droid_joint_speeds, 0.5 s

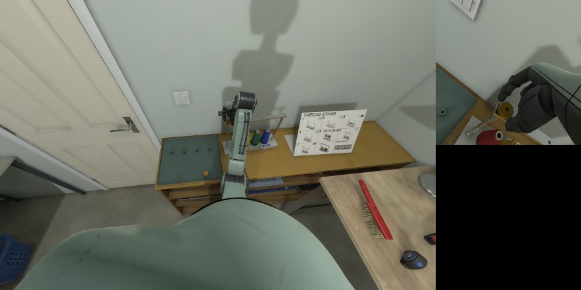R joints -14 32 104 13 -100 -15, 670 217 280, 2 2 -100, 82 58 3, 10, tips 1 36 149, 39 77 150, 8 53 84, -13 50 74. Torso joints 744. Base. Head 24 54. Camera 97 30 865, 54 24 -81, 41 -91 0

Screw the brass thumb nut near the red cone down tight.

[0.00, 0.00, 0.00, 0.00, 0.00, 0.00, 1.00, 0.020, 0.013, 0.000, -0.015, -0.016, -0.002, 0.000, 0.000, 0.000, 0.000, 0.000, 0.000, 0.000, 0.000, 0.000, 0.000, 0.00, 0.00]
